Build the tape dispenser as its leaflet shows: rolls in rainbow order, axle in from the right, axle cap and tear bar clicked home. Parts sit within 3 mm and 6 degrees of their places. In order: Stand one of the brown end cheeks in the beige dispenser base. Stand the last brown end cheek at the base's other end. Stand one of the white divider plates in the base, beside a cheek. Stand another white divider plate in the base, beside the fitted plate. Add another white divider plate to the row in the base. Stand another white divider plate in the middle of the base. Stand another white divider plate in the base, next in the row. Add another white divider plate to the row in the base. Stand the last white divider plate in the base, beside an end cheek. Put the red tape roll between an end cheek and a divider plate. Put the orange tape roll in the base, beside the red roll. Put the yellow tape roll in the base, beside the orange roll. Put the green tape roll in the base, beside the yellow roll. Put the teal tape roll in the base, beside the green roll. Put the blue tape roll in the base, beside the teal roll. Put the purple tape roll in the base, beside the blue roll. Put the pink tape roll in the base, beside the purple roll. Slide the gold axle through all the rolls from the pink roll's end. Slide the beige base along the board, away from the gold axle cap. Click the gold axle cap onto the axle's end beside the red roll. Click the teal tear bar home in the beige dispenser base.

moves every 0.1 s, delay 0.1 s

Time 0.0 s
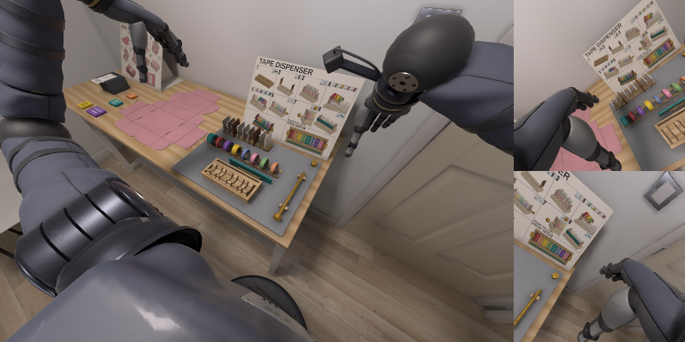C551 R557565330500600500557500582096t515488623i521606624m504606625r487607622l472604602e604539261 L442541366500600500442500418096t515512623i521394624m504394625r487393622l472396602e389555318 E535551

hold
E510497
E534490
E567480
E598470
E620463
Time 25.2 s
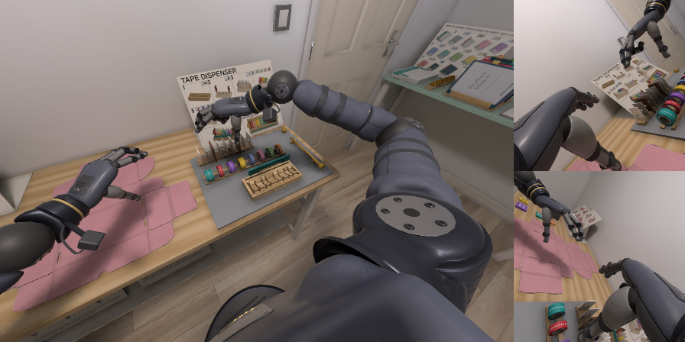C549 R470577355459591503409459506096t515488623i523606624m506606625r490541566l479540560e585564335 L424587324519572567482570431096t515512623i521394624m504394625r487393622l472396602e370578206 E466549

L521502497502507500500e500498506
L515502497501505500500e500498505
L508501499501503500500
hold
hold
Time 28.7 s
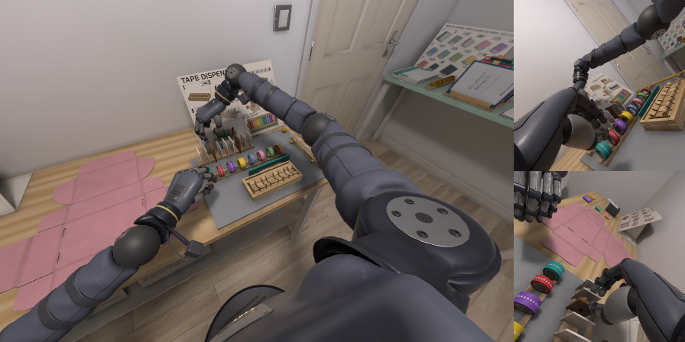C549 R455599378489599494413487453014t515532624i524562626m506561625r490540566l478539560e539569347 L465598326526570566475571434005t515464625i521443625m504443626r487442622l472441609e388602227 E466549

R499518501
R500511500
hold
hold
hold
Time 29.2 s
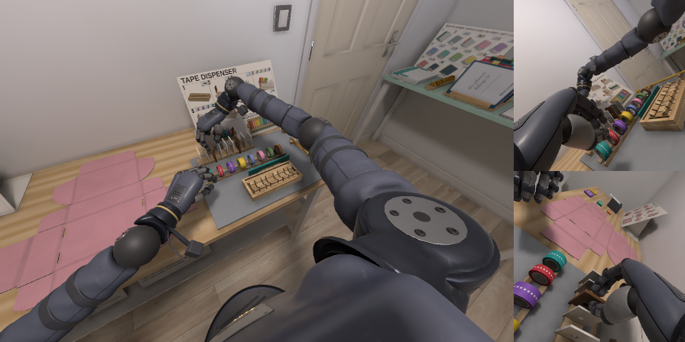C549 R454606379489599494413488453014t515532624i524562626m506561625r490540566l478539560e539571347 L465598326526570566475571434005t515464625i521443625m504443626r487442622l472441609e388602227 E466549

R500500500500500499500
Rt500505500i500494500m500495500
hold
Rt500505500i500493500m500494500
Rt500505500i500493499m500494500
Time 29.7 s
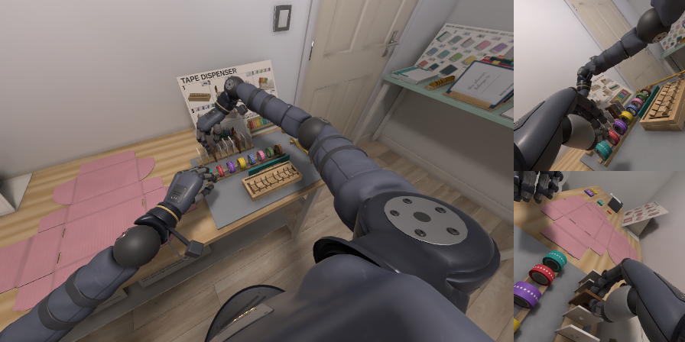C549 R454606379490599494413488453005t515536624i524556626m506557626r490540566l478539560e538571347 L465598326526570566475571434005t515464625i521443625m504443626r487442622l472441609e388602227 E466549

Rt500501500m500494500
Rt500504499i499497499m500498499
Rt501512496i498495498m500497497r500500498l501501498
Rt502519493i498493497m499495496r500500497
R500498500i498492497m499493496r500500497l501500497
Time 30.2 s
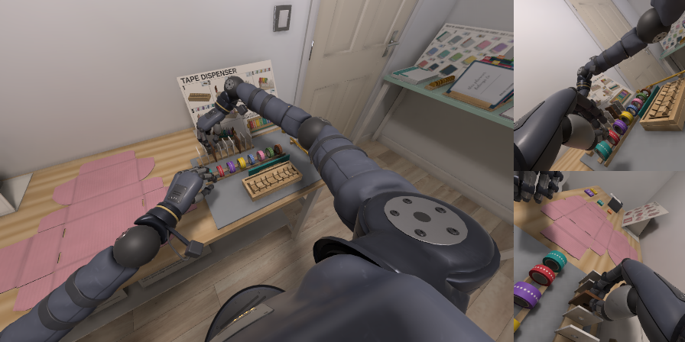C549 R454606379490599494413488453001t515538624i524554626m506555625r490540565l479539558e538571347 L465598326526570566475571434005t515464625i521443625m504443626r487442622l472441609e388602227 E466549

R500488500t502518493i498490496m499491496r500500497l501500497
R501478497r500500497
R508473486r500500497l500500498
R516474475501501499500r500500497l500500498
R524480468502501498500
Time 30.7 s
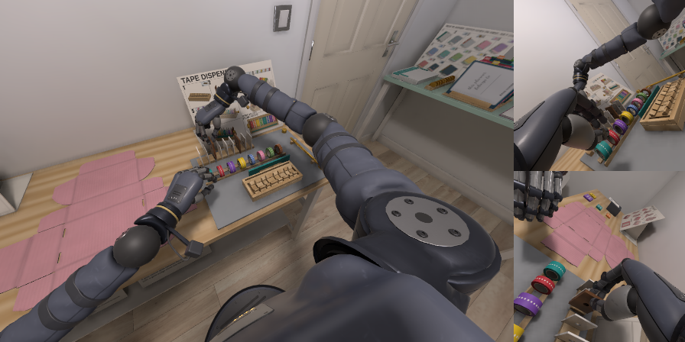C549 R457596375490599495412489453001t515538624i524554626m506554625r490540561l479539555e542568347 L465598326526570566475571434005t515464625i521443625m504443626r487442622l472441609e388602227 E466549

R530486464502501499500r500501497l500501498e544498496
R534492464502501501500e550498492
R537497466502501501500e550498488
R538499468503500502500r500501498l500501498
R538500468503500502500
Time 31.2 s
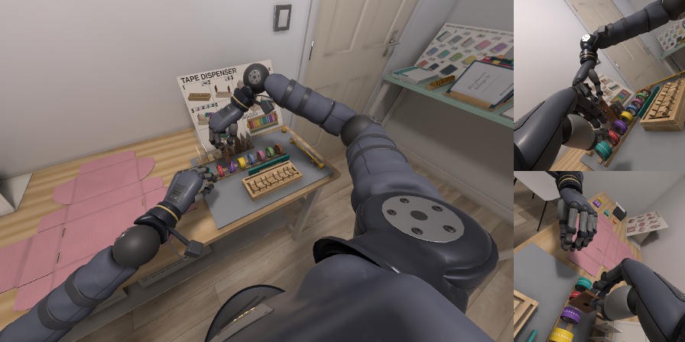C549 R474591356490599501411491454001t515538624i524554626m506554625r490541558l478540553e567567344 L465598326526570566475571434005t515464625i521443625m504443626r487442622l472441609e387602227 E466549

R535502469502500503500
R529503472501500504500r499502499l500501500
R524504475499500504500
R520505477498500504500
R516506480499500504500
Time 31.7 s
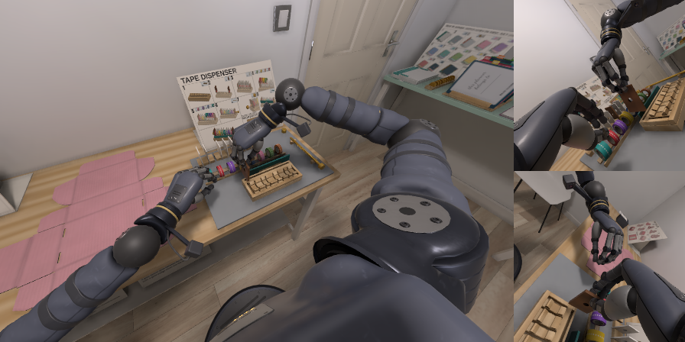C549 R492593339482598504412486454001t515538624i524554626m506554625r490543556l478542551e594562329 L465598326526570566475571434005t515464625i521443625m504443626r487442622l472441609e387602227 E466549

R512505483499500503500
R507503490499500502500
hold
hold
hold
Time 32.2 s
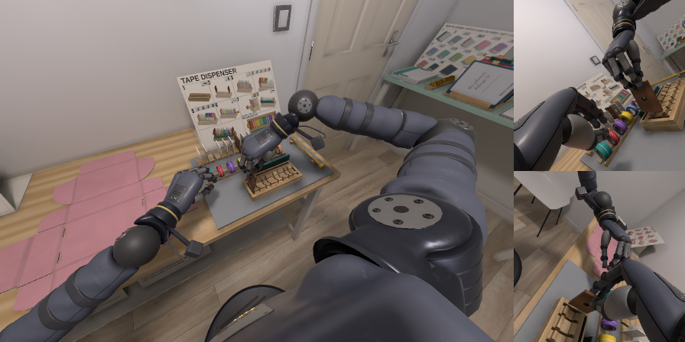C549 R495594335479598503413483455001t515538624i524554626m506554625r489543556l478542551e600559325 L465598326526570566475571434005t515464625i521443625m504443626r487442622l472441609e387602227 E466549

R500500500499500500500
R500502500498500501500
R499504500496500502500
R500505501
R500504500
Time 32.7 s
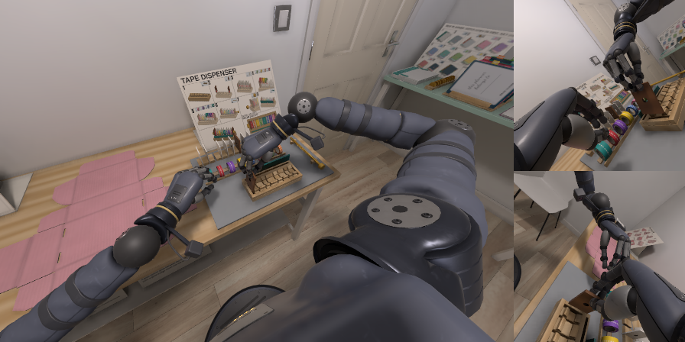C549 R495596335477597499413479455001t515538624i524554626m506554625r489543556l478542551e600559324 L465598326526570566475571434005t515464625i521443625m504443626r487442622l472441609e387602227 E466549

R500504500
R500504500
R502503501
R504502502
R503503501
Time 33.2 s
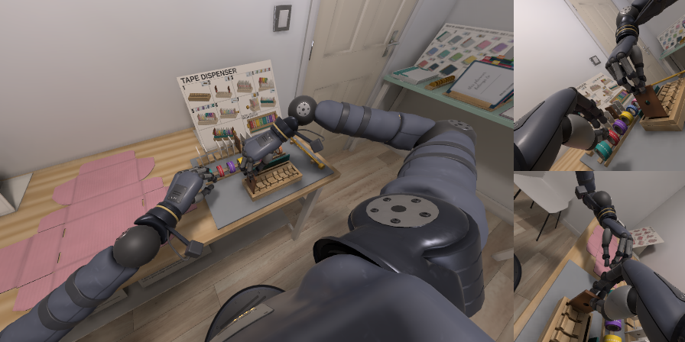C549 R496597335477597499413479455001t515538624i524554626m506554625r489543556l478542551e601559324 L465598326526570566475571434005t515464625i521443625m504443626r487442622l472441609e388602227 E466549

R501504499
R499503497501500498500
R498501496502500496500
R496501496501500495500
R495502499499500494500
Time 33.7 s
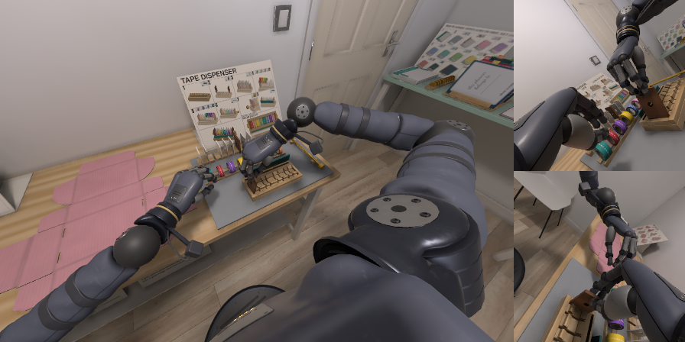C549 R495599334482598501412484455001t515538624i524554626m506554625r489543556l478542551e599560325 L465598326526570566475571434005t515464625i521443625m504443626r487442622l472441609e387602227 E466549

R495502502497500494500
R496502503496500495500
R497503503496499497500
R498504503497500498500
R499504501
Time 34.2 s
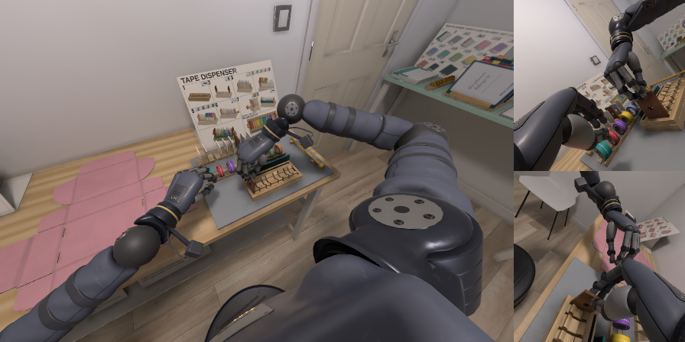C549 R493601335490599494411488456001t515538624i524554626m506554625r489543556l478542551e593564330 L465598326526570566475571434005t515464625i521443625m504443626r487442622l472441609e388602227 E466549

R500503500
hold
R500500500
hold
Rt503516494i498491497m500492496
Rt501507498i499496499m500496499
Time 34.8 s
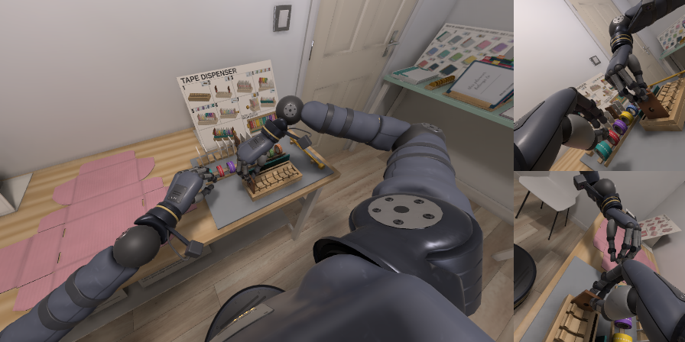C549 R493601335490599494411488456001t515538624i525554626m507554625r489543556l478542551e593565330 L465598326526570566475571434005t515464625i521443625m504443626r487442622l472441609e388602227 E466549

Rt500499500i500501500m499500500
Rt500498500i500502500m499502500
Rt500498500i500503500m500503500
Rt500497500i500504500m500504500
Rt500498500
R500500500t500499500i500503500r500498504l501498502
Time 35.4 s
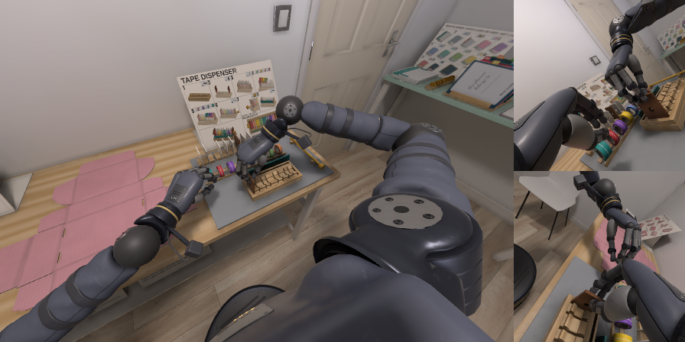C549 R493602335490599494411488456009t515534625i524557626m506558626r489543556l478542551e593565330 L465598326526570566475571434005t515464625i521443625m504443626r487442622l472441609e387602227 E466549

Rt500501500r500499503l500499503
R500492500r500498507l501498505
R500481501t500500499m500501500l500499504
R497479511t500498500i499502500m500503500r500500504e494496506
R493486525500499500500i499502499r500500502l500500502e486500511
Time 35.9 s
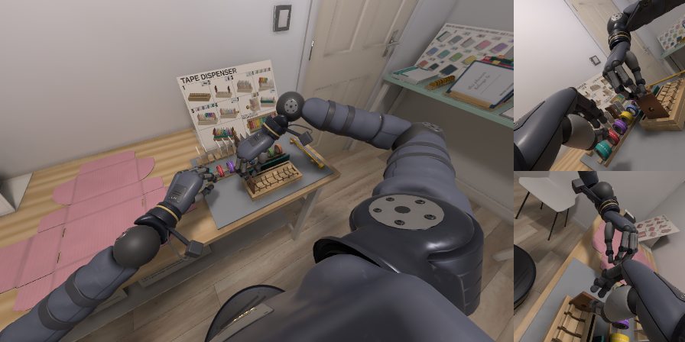C549 R493596336490599494411488456010t515534624i524560626m506560626r490541563l478540557e592563331 L465598326526570566475571434005t515464625i521443625m504443626r487442622l472441609e387602227 E466549

R489494538r500500502
R487501546500499500500t500499500l501500502
R486504550500499500500r500500502 L500500500
R486504550
R486503550501499500500
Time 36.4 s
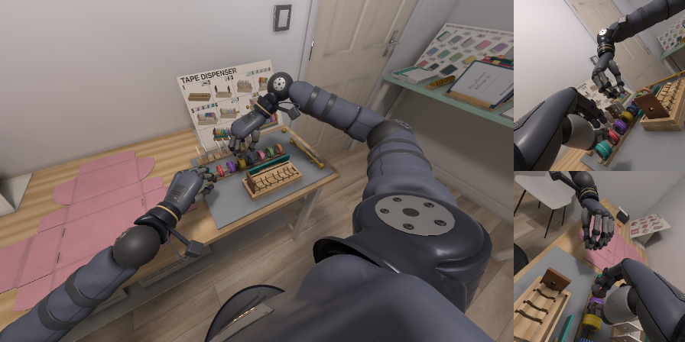C549 R488595357490599493412488455014t515532624i523562625m506562626r490541565l478540559e580567338 L465598326526570566475571434005t515464625i521443625m504443626r487442622l472441609e387602227 E466549

R486504551
R486504550
R486505548501499500500e455491513
R489509538
R493515526
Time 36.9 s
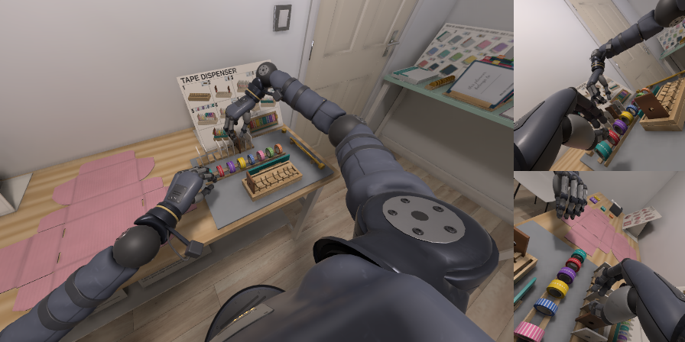C549 R479597386489599493413487453015t515532624i523562625m506562626r490541566l479540559e553567347 L465598326526570566475571434005t515464625i521443625m504443626r487442622l472441609e388602227 E466549

R497520514
R499520505
R500514501
hold
R500501500
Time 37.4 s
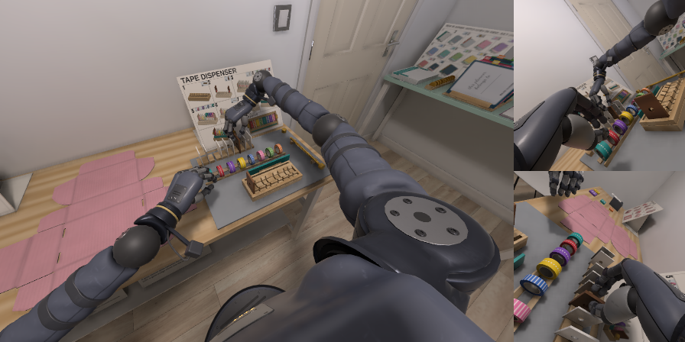C549 R478606392490599493413488453015t515532624i523562625m506562626r490541566l479540559e548569347 L465598326526570566475571434005t515464625i521443625m504443626r487442622l472441609e387602227 E466549

hold
hold
R501499500
R502499500500500501500t500502500m500497499
R502499500t500505500i500496500m500494499
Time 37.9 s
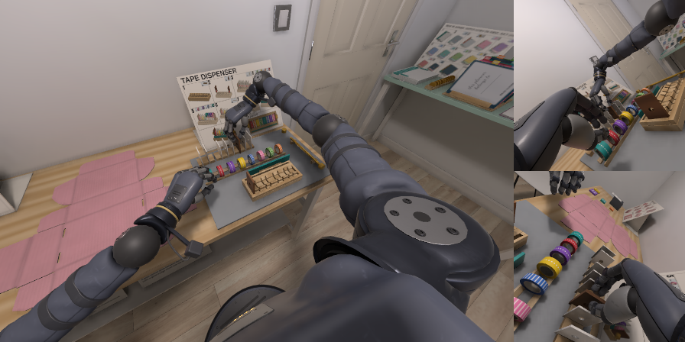C549 R478606392489599494413488453015t515532624i523562625m506562626r490541566l479540559e549569347 L465598326526570566475571434005t515464625i521443625m504443626r487442622l472441609e387602227 E466549

hold
Rt500505500i500496500m500495500
Rt500504500i500496500m500496500
Ri500496500m500498500
Rt500499500i500496501m500501500
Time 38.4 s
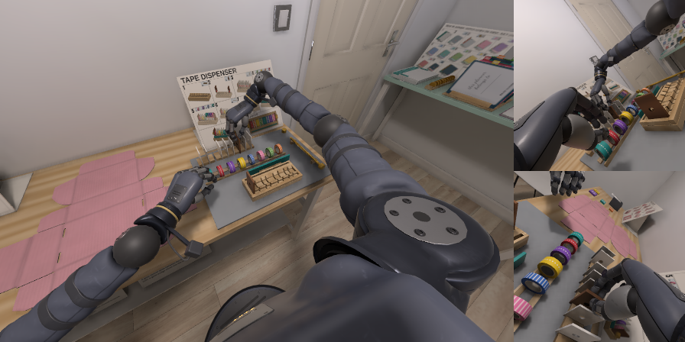C549 R479606392489599494413487453004t515537625i524556625m506556626r490541566l479540559e549569347 L465598326526570566475571434005t515464625i521443625m504443626r487442622l472441609e387602227 E466549

R500491500t500503499i500499500m500498499
R501478499t501510497i499497498m500495498r500500498l500500499
R508472488501501499500t502517494i499495497m500492497r500500497l500500497
R517472473501502499500t502519493i498493497m500492496l501500497
R529478466501502499500i498492497r500500497e552497489
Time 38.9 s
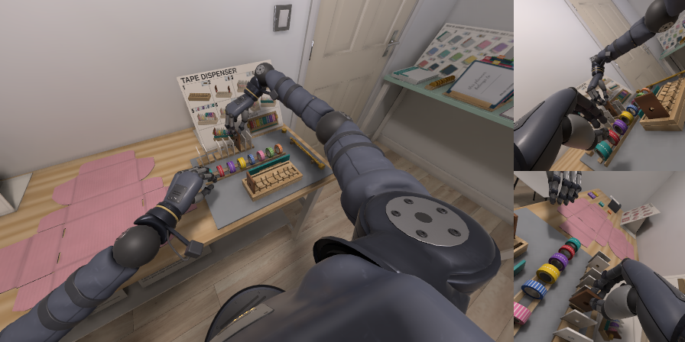C549 R481597388490599495412489454001t515539624i524556625m506555625r490541564l478540557e558567346 L466598326526570566475571434005t515464625i521443625m504443626r487442622l472441609e388602227 E466549

R540486467501501500500m499491496r500500497l501501498e557495484
R547493473501501501500l501500498
R550498479502500502500m499492496r500500497l500500498
R552500483502500502500l500500498
R553500484502500502500
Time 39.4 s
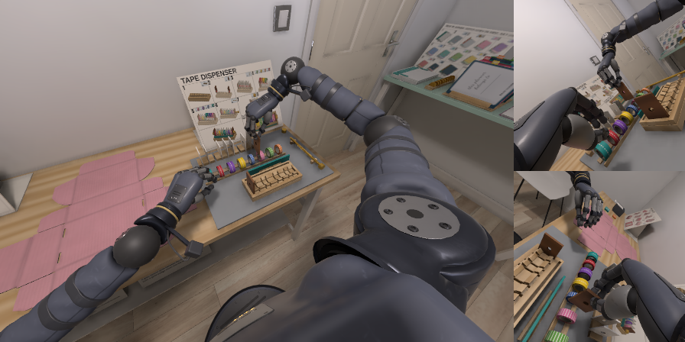C549 R504591373488599500411489455001t515539624i523556625m506554625r490540560l479540554e588563334 L465598326526570566475571434005t515464625i521443625m504443626r487442622l472441609e387602227 E466549

R550501482503500501500r500501497l500501498
R546502479503500500500
R537504477503500498500
R526505476503500497500
R517506477503500497500t501517494r500501499l500501499
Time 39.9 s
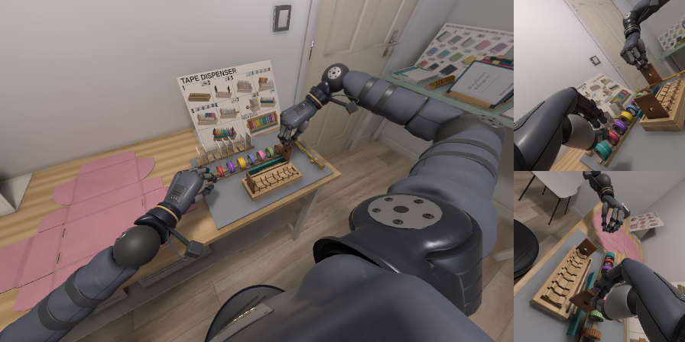C549 R529593362489599506411493455001t515539624i523556625m506554625r490541557l478541552e608549315 L465598326526570566475571434005t515464625i521443625m504443626r487442622l472441609e387602227 E466549

R512506479503500497500
R508504485
R503501494500500499500
hold
hold
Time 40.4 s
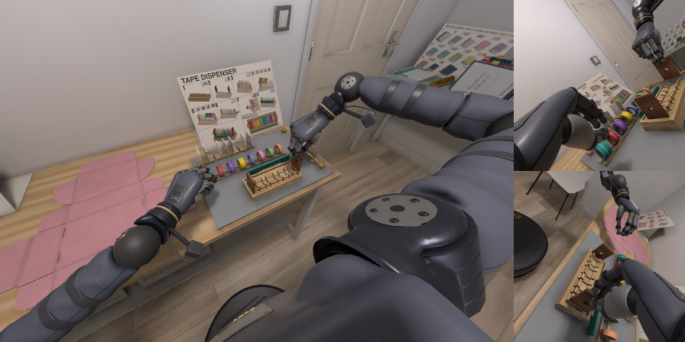C549 R533595355492599510411498454001t515539624i523556625m506554625r490542556l478542551e612543309 L465598326526570566475571434005t515464625i521443625m504443626r487442622l472441609e387602227 E466549

hold
R500500500500499499500
R500500500501497499500
R500501500502496499500
R500501500502497499500
